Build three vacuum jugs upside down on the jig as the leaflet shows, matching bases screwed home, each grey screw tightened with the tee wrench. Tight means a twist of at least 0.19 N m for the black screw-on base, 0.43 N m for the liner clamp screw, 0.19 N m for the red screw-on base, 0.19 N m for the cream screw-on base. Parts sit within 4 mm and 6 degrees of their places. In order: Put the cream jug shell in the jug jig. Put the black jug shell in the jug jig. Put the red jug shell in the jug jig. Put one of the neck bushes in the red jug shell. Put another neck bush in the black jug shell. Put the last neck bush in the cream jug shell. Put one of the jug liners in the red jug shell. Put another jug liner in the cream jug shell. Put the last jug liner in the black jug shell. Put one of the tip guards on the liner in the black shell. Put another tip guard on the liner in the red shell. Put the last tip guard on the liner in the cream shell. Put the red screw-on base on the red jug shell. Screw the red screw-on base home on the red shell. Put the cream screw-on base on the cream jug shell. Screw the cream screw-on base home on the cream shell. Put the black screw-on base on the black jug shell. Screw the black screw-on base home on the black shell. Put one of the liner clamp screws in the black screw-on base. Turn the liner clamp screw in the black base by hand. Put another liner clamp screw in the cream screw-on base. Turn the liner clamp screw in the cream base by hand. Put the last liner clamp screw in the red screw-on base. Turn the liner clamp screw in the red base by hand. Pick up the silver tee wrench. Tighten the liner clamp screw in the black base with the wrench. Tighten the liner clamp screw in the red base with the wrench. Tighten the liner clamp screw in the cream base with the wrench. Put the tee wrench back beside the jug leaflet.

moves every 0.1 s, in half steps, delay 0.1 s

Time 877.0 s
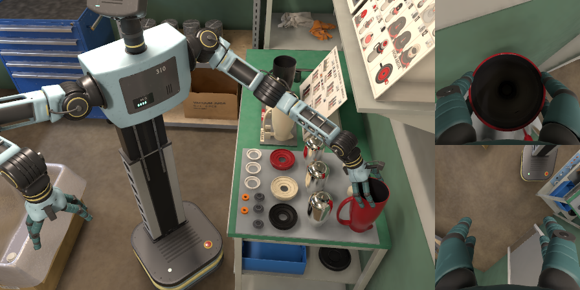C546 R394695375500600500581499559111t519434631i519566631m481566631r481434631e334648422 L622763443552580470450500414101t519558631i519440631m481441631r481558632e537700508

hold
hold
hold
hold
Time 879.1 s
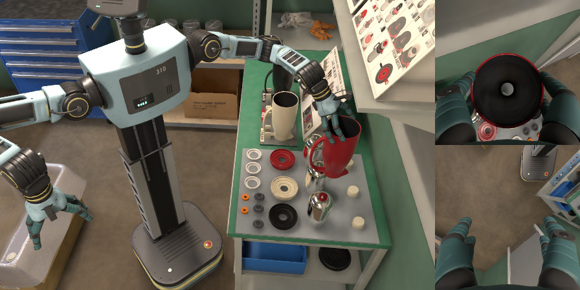C546 R394695374500600501581499559111t519434631i519566631m481566631r481434631e334648422 L592713475553579469450500413100t519557631i519442632m481441631r481558632e539690562

L442476655i501548498m501549497r501454498
L468490674i501548498m501549497r501454498
L489500680i501548498m501549497r501454498e380570554
L500504682i502548498m502549497r502454498e388552545
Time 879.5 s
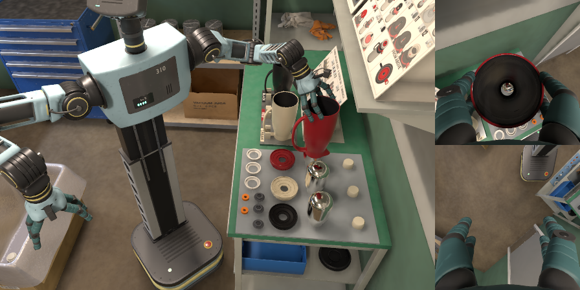C546 R394695375500600501581499559111t519434631i519566631m481566631r481434631e334648422 L580708496552579467448499415100t519557631i519442632m481441631r481558632e523705573

L503500679i502548498m502549497r502454498e400536534
L498488672i502548498m502549497r502454498e416526524
L478458653t498469501i502548498m502549497r502454498e440504526
L456428635i502548498m502549497r502454498e452474543
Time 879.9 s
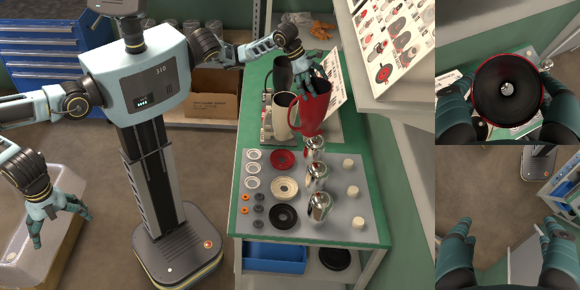C546 R394695375500600501581499559111t519434631i519566631m481566631r481434631e334648422 L580708524552579468448499414100t519557631i519442632m481441631r481558632e505713579

L441420631i502548497m502549497r502454498e446456556
L437426640i502548497m502549497r502454498e434454555
L438442651i502548497m502549497r502454498e431468539
L443456657i502548498m502549497r502454498e424468536
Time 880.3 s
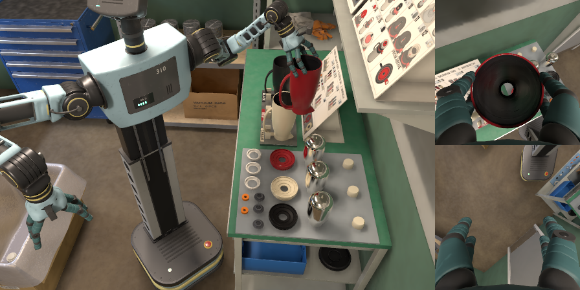C546 R394695375500600501581500559111t519434631i519566631m481566631r481434631e334648422 L572697546552579469449499414100t519557631i519442632m481441631r481558632e496709586

L449472663i502548498m502549497r502454498e427474525
L456488666i502548498m502549497r502454498
L467516665i502548498m502549497r502454498
L479548657i502548498m502549497r502454498
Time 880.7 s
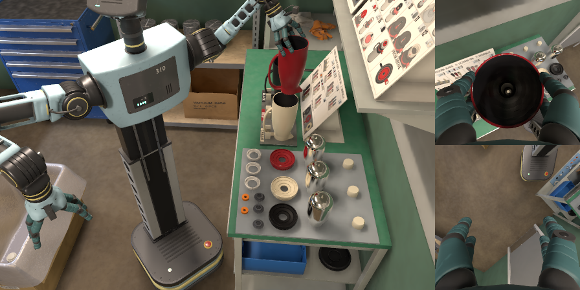C546 R394695375500600500581499559111t519434631i519566631m481566631r481434631e334648422 L564692571552579469449500414100t519557631i519442632m481441631r481558632e485705591

L497586635i502548498m502549497r502454498
L512614608i502548498m502549497r502454498
L521626582i502548498m502549497r502454498
L523620560i502548498m502549497r502454498e494530479
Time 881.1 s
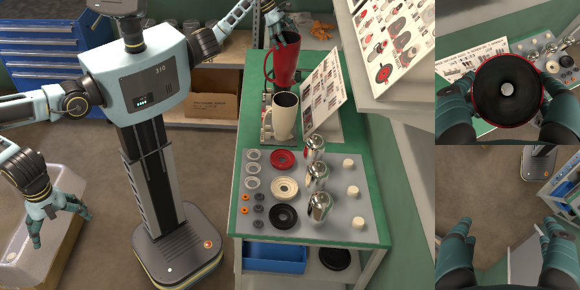C546 R393695375500600500581499559111t519434631i519566631m481566631r481434631e334648422 L563702594552579468448499414100t519557631i519442632m481441631r481558632e478706590

L520594542i502548498m502549497r502454498
L514566527i502548498m502549497r502454498
L507538516i502548498m502549497r502454498
Li502548498m502549497r502454498
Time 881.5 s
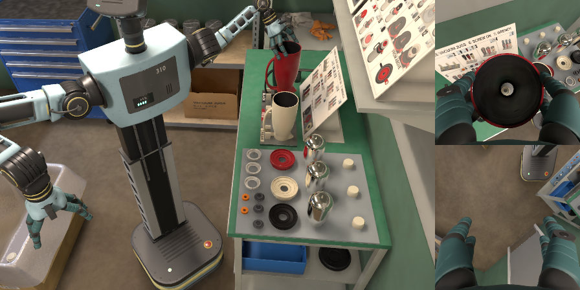C546 R394695375500600500581500559111t519434631i519566631m481566631r481434631e334648422 L566719602552579469449500414100t519557631i519442632m481441631r481558632e478710587

Li502548498m502549497r502454498
Li502548498m502549497r502454498
Li502548498m502549497r502454498
Li502548498m502549497r502454498
L497506500502500501500i502548497m502549497r502454498
L496518502i502548497m502549497r502455498
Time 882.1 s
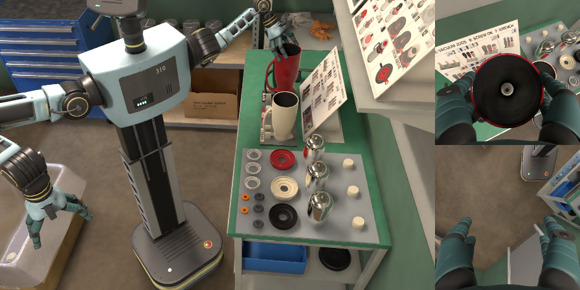C546 R394695375500600500581500559111t519434631i519566631m481566631r481434631e334648422 L567721603552580469449500414100t519557631i519442632m481441631r481558632e478711587

L495542503502498501500i502548498m502549497r502455498
L497574503502498501500t499468501i502548498m502549497r502455498
L497604503i502548498m502549497r502455498e486532470
L499622502i502548498m502549497r502455498e488536464
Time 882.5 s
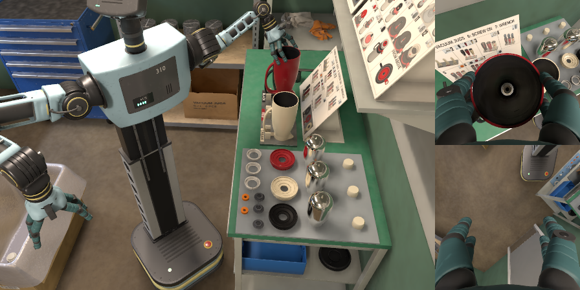C546 R394695375500600500581500559111t519434631i519566631m481566631r481434631e334648422 L566727603552580470450500414100t519557631i519442632m481441631r481558632e476712585

L497624500i502548498m502549497r502455498e491536464
L498616499i502548498m502549497r502455498e494530469
L498598499i502548498m502549497r502455498e498524475
L498580499i502548498m502549497r502455498
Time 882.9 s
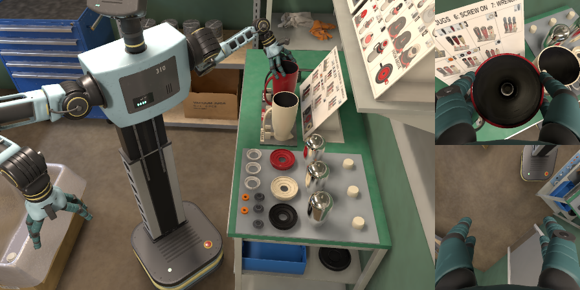C546 R394695375500600500581500559111t519434631i519566631m481566631r481434631e334648422 L567747603552580470450500414100t519557631i519442632m481441631r481558632e475718580

L497560500i502548497m502549497r503455498
L497548500t500479499r500453497
L497534500t500505500i500497500m500524502r500476502
L498522499500502500500t501518501i500471504m500499500r500499500
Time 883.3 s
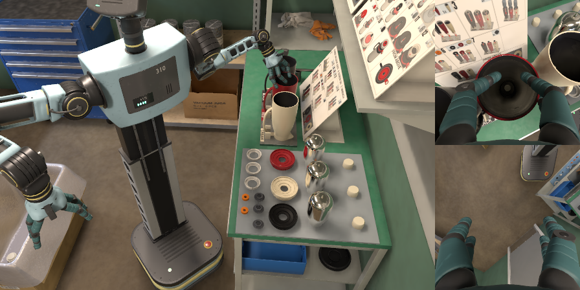C546 R394695375500600500581500559111t519434631i519566631m481566631r481434631e334648422 L566758603552580470450501414026t518527632i519485630m481443632r481557632e475720577

L503516500t500519501i500468504m500498500r500502500
L509506502499502502500t500515500i500475502m500496500r500504500
L506488502t500518500i500478500m500491499r500510498
L502466501t500526496i500472496m500488497r500516494
